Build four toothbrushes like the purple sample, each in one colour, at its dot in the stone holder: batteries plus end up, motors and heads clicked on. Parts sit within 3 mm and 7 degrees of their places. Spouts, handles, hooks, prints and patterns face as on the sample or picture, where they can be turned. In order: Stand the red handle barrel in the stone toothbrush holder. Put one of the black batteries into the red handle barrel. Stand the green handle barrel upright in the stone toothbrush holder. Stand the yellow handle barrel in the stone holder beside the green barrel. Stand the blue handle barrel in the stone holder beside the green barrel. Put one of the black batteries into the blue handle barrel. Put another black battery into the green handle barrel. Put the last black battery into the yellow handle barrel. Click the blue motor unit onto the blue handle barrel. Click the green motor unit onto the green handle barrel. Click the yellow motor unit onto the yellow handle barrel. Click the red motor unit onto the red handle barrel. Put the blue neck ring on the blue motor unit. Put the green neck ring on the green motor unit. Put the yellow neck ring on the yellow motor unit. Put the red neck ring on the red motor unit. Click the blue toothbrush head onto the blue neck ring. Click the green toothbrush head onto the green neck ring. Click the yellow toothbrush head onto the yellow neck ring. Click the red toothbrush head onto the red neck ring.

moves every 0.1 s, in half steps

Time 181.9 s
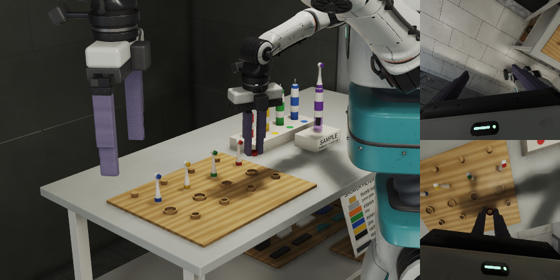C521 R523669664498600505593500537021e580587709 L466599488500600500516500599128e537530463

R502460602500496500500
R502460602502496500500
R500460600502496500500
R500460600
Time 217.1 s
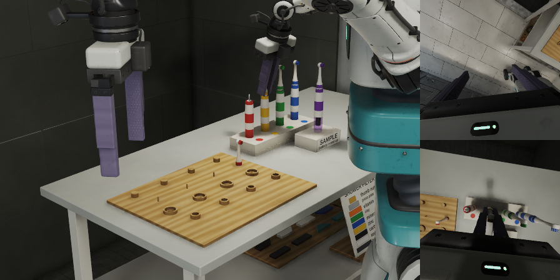C521 R535656744481596518570500571016e616568710 L466599488500600500516500599128e537530463

R504528498
R504530498
hold
hold
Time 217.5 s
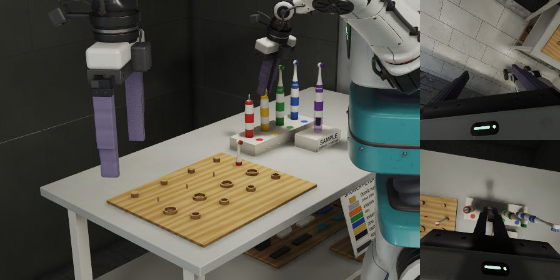C521 R534656744480596519570500571016e616568710 L466599488500600500516500599128e537530463

hold
R504522498
R504514498
R504508498
R504502498498500498519
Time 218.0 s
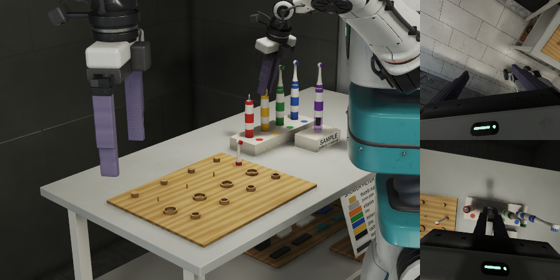C521 R535656744481596518570500572016e616568710 L466599488500600500516500599128e537531463

hold
hold
R500500500
hold
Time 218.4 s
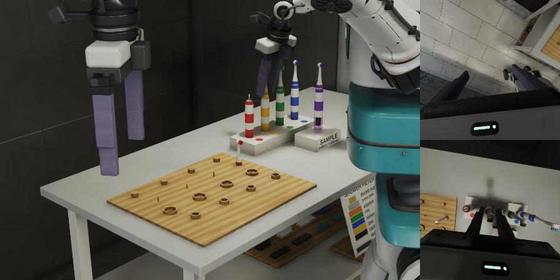C521 R535656744482597518570500571035e616568710 L466599488500600500516500599128e537530463

hold
hold
R509490489
R516482471
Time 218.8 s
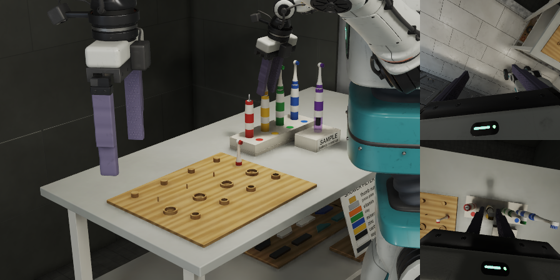C521 R536654742482597518570500572035e617567710 L466599488500600500516500599128e537530463

R510482440
R493490413
R470504404
R452518405
